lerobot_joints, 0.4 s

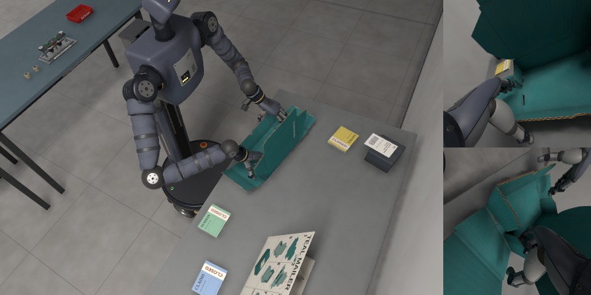R joints 36 42 -56 109 41 -57 -41, 523 -139 48, 51 -24 -82, 12 97 -21, 40, tips 15 9 117, 15 85 118, 6 41 70, -10 40 66, -21 39 60. L joints 16 23 -41 123 -4 -94 52, 462 118 75, 7 1 -100, -99 -13 -7, 96, tips 15 15 122, 21 -108 123, 4 -108 124, -12 -109 120, -28 -105 102. Torso joints 748. Base. Camera 837 -760 1255, -36 45 -82, 86 51 -10
{"right_j1.pos": 35.7, "right_j2.pos": 42.0, "right_j3.pos": -56.3, "right_j4.pos": 108.8, "right_j5.pos": 41.4, "right_j6.pos": -57.4, "right_j7.pos": -40.6, "right_grip.pos": 41, "right_thumb_x.pos": 15.4, "right_thumb_y.pos": 8.6, "right_thumb_z.pos": 117.1, "right_index_x.pos": 15.2, "right_index_y.pos": 85.4, "right_index_z.pos": 118.3, "right_middle_x.pos": 6.2, "right_middle_y.pos": 41.2, "right_middle_z.pos": 70.2, "right_ring_x.pos": -9.7, "right_ring_y.pos": 40.4, "right_ring_z.pos": 65.9, "right_little_x.pos": -21.5, "right_little_y.pos": 39.3, "right_little_z.pos": 60.0, "left_j1.pos": 16.1, "left_j2.pos": 23.0, "left_j3.pos": -41.3, "left_j4.pos": 123.3, "left_j5.pos": -3.9, "left_j6.pos": -93.5, "left_j7.pos": 51.8, "left_grip.pos": 100, "left_thumb_x.pos": 15.4, "left_thumb_y.pos": 14.6, "left_thumb_z.pos": 121.6, "left_index_x.pos": 21.4, "left_index_y.pos": -108.4, "left_index_z.pos": 122.7, "left_middle_x.pos": 3.9, "left_middle_y.pos": -108.4, "left_middle_z.pos": 123.7, "left_ring_x.pos": -12.2, "left_ring_y.pos": -109.1, "left_ring_z.pos": 120.0, "left_little_x.pos": -28.1, "left_little_y.pos": -104.8, "left_little_z.pos": 101.9, "t1.pos": 748.2, "forward.pos": 0.0, "left.pos": 0.0, "turn_left.pos": 0.0}

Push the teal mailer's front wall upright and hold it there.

{"right_j1.pos": 35.4, "right_j2.pos": 40.4, "right_j3.pos": -57.5, "right_j4.pos": 106.7, "right_j5.pos": 40.2, "right_j6.pos": -57.7, "right_j7.pos": -40.8, "right_grip.pos": 42, "right_thumb_x.pos": 15.6, "right_thumb_y.pos": 7.8, "right_thumb_z.pos": 117.6, "right_index_x.pos": 15.3, "right_index_y.pos": 85.3, "right_index_z.pos": 118.3, "right_middle_x.pos": 6.2, "right_middle_y.pos": 43.7, "right_middle_z.pos": 79.8, "right_ring_x.pos": -9.8, "right_ring_y.pos": 40.7, "right_ring_z.pos": 65.7, "right_little_x.pos": -20.9, "right_little_y.pos": 39.1, "right_little_z.pos": 59.9, "left_j1.pos": 18.4, "left_j2.pos": 27.4, "left_j3.pos": -38.7, "left_j4.pos": 125.1, "left_j5.pos": 3.4, "left_j6.pos": -86.7, "left_j7.pos": 44.8, "left_grip.pos": 100, "left_thumb_x.pos": 15.4, "left_thumb_y.pos": 16.7, "left_thumb_z.pos": 120.5, "left_index_x.pos": 21.4, "left_index_y.pos": -110.7, "left_index_z.pos": 121.0, "left_middle_x.pos": 3.9, "left_middle_y.pos": -111.4, "left_middle_z.pos": 123.0, "left_ring_x.pos": -12.2, "left_ring_y.pos": -111.4, "left_ring_z.pos": 119.3, "left_little_x.pos": -28.4, "left_little_y.pos": -108.1, "left_little_z.pos": 99.4, "t1.pos": 747.2, "forward.pos": 0.0, "left.pos": 0.0, "turn_left.pos": 0.0}
